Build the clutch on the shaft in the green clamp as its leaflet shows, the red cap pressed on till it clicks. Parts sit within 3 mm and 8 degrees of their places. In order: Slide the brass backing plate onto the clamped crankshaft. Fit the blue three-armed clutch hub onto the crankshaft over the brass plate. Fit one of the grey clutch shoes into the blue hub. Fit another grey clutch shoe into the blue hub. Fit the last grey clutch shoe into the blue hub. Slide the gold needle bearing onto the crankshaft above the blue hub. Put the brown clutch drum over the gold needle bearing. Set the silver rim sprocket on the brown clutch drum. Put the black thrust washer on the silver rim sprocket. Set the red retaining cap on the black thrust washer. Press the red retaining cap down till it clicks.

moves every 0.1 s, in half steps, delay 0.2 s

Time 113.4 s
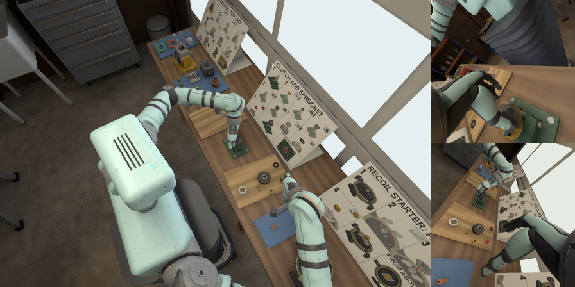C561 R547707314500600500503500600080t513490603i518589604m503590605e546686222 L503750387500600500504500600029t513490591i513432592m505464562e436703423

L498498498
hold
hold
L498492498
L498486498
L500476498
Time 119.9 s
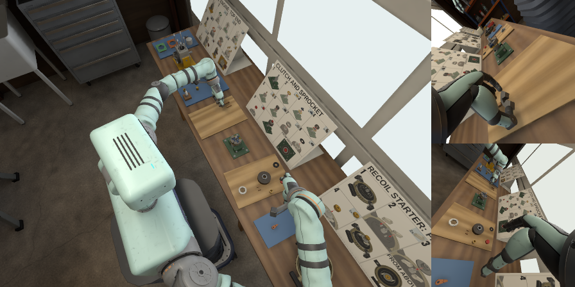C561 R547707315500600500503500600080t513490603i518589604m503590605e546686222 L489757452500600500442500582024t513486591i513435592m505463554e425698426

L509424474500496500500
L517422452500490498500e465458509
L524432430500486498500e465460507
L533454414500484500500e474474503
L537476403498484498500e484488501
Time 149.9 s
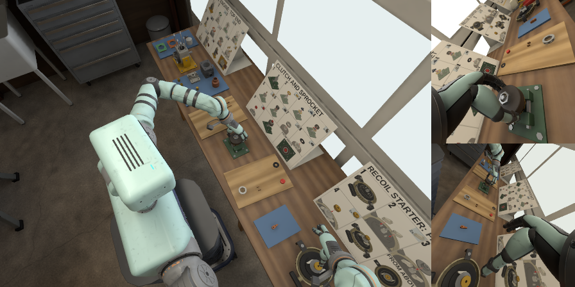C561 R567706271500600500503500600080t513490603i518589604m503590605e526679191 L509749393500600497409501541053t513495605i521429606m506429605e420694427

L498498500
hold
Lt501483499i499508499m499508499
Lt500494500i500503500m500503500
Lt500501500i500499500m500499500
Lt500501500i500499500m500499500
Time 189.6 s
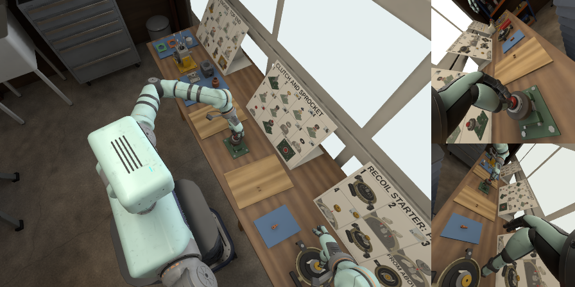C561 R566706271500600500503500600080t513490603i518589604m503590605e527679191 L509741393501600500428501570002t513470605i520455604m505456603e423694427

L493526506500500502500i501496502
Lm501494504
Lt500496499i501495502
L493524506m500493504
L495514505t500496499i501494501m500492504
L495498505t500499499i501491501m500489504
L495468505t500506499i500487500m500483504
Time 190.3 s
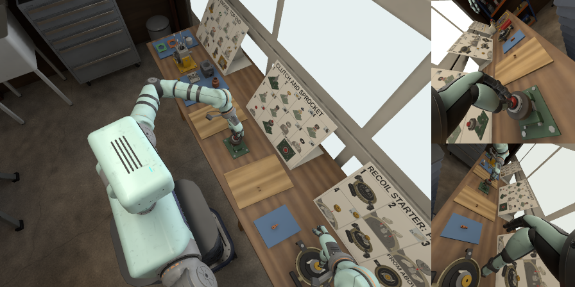C561 R567706271500600500503500600080t513490603i518589604m503590605e527679191 L509741393501600500428501569001t513469604i520455605m505455604e423694427

L495440505t500514500i499488499m500478502
L486432511t500519500i499487499m500484498
L470442524t500520501i500486500m500487498
L452462546t500518500i500485500m500490498
L439482563t500512500i500490500
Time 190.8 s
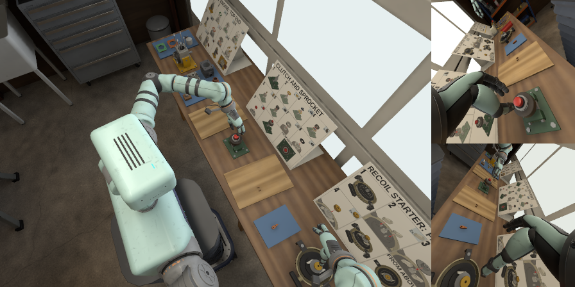C561 R567706271500600500503500600080t513490603i518589604m503590605e526679191 L507730396500600500428500569034t513482604i520437605m505433606e419685429

L437490570
L442492565m500499500
L457492548
L473494528
L486496511
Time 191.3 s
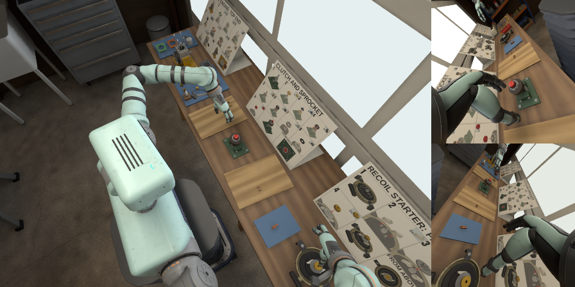C561 R567706271500600500503500600080t513490603i518589604m503590605e527679191 L492726413501600500428501569059t513497604i520425605m505424605e404674427

hold
hold
hold
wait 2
L498500498
hold
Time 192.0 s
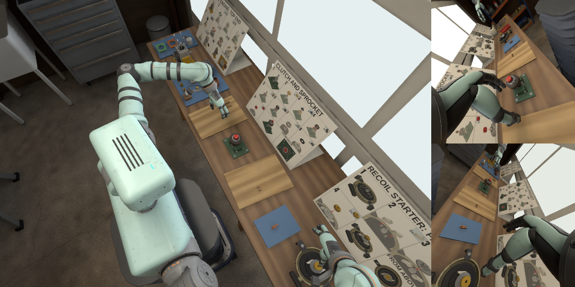C561 R567706271500600500503500600080t513490603i518589604m503590605e527679191 L490725415500600500428500570059t513497604i520425605m505424605e403673426

hold
hold
hold
hold
hold
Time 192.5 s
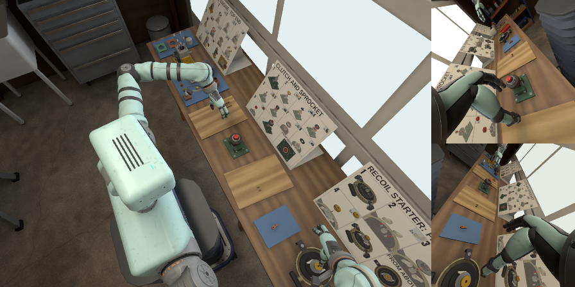C561 R567706271500600500503500600080t513490603i518589604m503590605e527679191 L490726415500600500428500570059t513497604i520425605m505424605e403673426

hold
hold
hold
hold
hold
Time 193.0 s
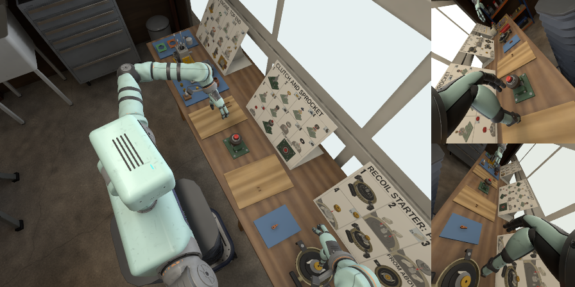C561 R567706271500600500503500600080t513490603i518589604m503590605e527679191 L490726415500600500428500570059t513497604i520425605m505424605e403673426

done
